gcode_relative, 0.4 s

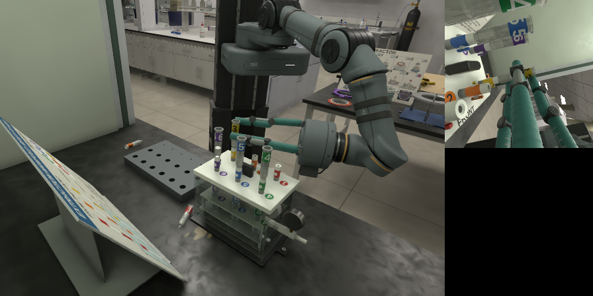R 526 -156 226, -42 -91 0, 46 -21 86, 34. Camera 1062 -300 485, -86 17 -48, 17 98 5

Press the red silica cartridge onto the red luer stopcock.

G91 G1 X9.4 Y19.6 Z4.9 A1.3 B-0.2 C0.2 S33.7
